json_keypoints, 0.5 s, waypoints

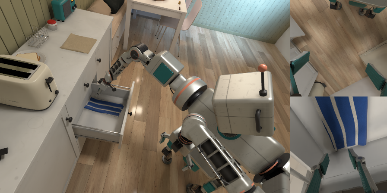R 455 -878 468, 26 -33 -91, 80 61 1, 56. L 489 -80 835, 0 0 -100, 0 100 0, 144. Camera 877 -6 1572, -51 -43 -75, -77 61 17
{"right": {"points": [424.7, -838.8, 576.8, 425.2, -900.9, 467.3, 485.4, -854.9, 467.8]}, "left": {"points": [488.7, -79.8, 955.3, 488.5, 2.3, 835.4, 488.5, -161.7, 835.2]}}

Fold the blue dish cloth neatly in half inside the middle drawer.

{"right": {"points": [406.1, -794.4, 647.8, 381.4, -818.4, 527.7, 439.2, -779.2, 528.3]}, "left": {"points": [488.7, -79.7, 955.1, 488.6, 2.3, 835.1, 488.6, -161.7, 835.1]}}
